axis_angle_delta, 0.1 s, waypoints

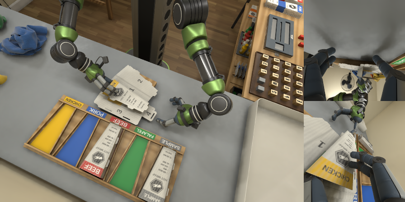R 522 283 84, 6 96 -28, 59 19 78, 33, tips 0 -55 145, 12 -1 140, -12 -8 136. L 433 489 26, -7 -66 -75, 100 -2 -8, 91, tips 0 54 146, 12 -53 147, -12 -54 147. Base. Camera 722 564 676, -40 -21 -89, -59 80 7

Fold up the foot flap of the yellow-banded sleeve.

right position: -0.1 0.0 -0.3; rotation: -0.27 -0.93 -0.24 0.3; gripper: 4.1; thumb: 0.0 -0.6 -0.1; index: 0.0 0.0 0.0; middle: 0.0 0.5 0.3
left position: 0.1 0.0 0.0; thumb: 0.0 -0.1 -0.1; index: 0.0 0.0 0.0; middle: 0.0 -0.1 0.0
base: 0.1 0.0 0.0
